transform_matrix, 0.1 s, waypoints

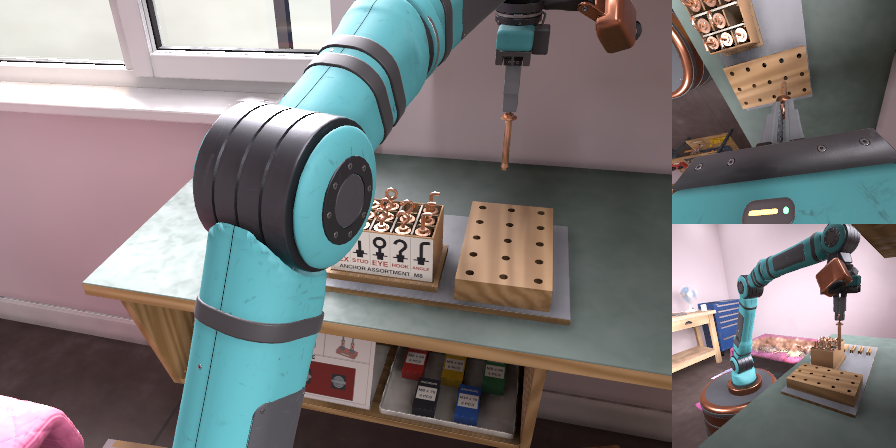R 819 -293 271, 0 0 -100, 100 -9 0, 5. Base. Camera -90 -241 613, 82 21 -53, 21 -98 -6
matrix: 0.095 0.995 0.004 0.819 0.995 -0.095 0.000 -0.293 0.000 0.004 -1.000 0.271; gripper: 0.005
base: 0.000 0.000 0.000

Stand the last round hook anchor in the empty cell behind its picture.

matrix: 0.089 0.996 0.002 0.785 0.996 -0.089 0.000 -0.199 0.000 0.002 -1.000 0.274; gripper: 0.000
